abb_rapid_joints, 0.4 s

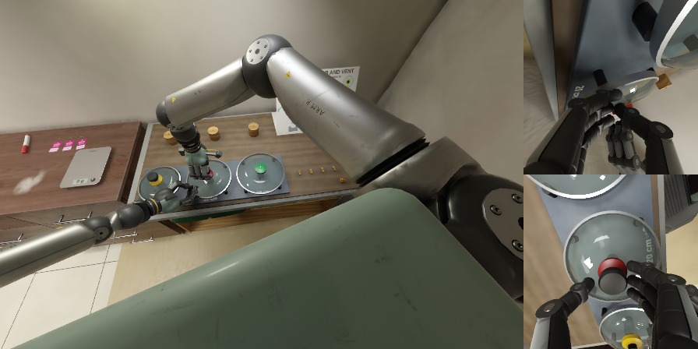R joints 96 -7 -126 67 -57 19 13, 567 45 120, 1 0 -100, -91 41 -1, 47, tips 0 -33 145, 23 31 147, 0 32 147, -23 31 147. L joints 68 57 -117 105 4 0 -59, 514 123 80, 41 -71 -58, 89 18 42, 0, tips 0 14 142, 23 6 142, 0 -3 145, -23 0 145. Torso joints 824. Base. Camera 114 -24 737, 47 -20 -86, -38 -92 0
T_ROB_R: MoveAbsJ [96.3,-7.2,-126.3,67.4,-56.7,18.6,12.9], vmax, fine, tool0;
T_ROB_R: g_MoveTo 47.4;
T_ROB_R: Set_thumb [0.0,-33.1,144.7];
T_ROB_R: Set_index [23.0,31.4,146.7];
T_ROB_R: Set_middle [0.0,32.0,146.8];
T_ROB_R: Set_ring [-23.0,31.3,146.7];
T_ROB_L: MoveAbsJ [67.9,57.0,-117.3,105.1,4.0,0.4,-58.8], vmax, fine, tool0;
T_ROB_L: g_MoveTo 0.0;
T_ROB_L: Set_thumb [0.0,13.6,142.0];
T_ROB_L: Set_index [23.0,6.2,142.4];
T_ROB_L: Set_middle [0.0,-3.1,145.3];
T_ROB_L: Set_ring [-23.0,0.2,145.4];
Set_torso [824.1];
Set_base [0.0,0.0,0.0];

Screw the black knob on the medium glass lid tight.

T_ROB_R: MoveAbsJ [96.3,-7.5,-126.3,67.2,-56.7,18.9,-36.1], vmax, fine, tool0;
T_ROB_R: g_MoveTo 46.9;
T_ROB_R: Set_thumb [0.0,-33.7,144.8];
T_ROB_R: Set_index [23.0,31.3,146.8];
T_ROB_R: Set_middle [0.0,31.8,146.7];
T_ROB_R: Set_ring [-23.0,30.6,146.0];
T_ROB_L: MoveAbsJ [67.6,56.5,-117.3,104.5,4.1,0.4,-58.7], vmax, fine, tool0;
T_ROB_L: Set_thumb [0.0,-5.9,132.4];
T_ROB_L: Set_index [23.0,9.0,141.0];
T_ROB_L: Set_middle [0.0,7.0,140.9];
T_ROB_L: Set_ring [-23.0,9.3,140.2];
Set_base [0.1,0.1,0.0];
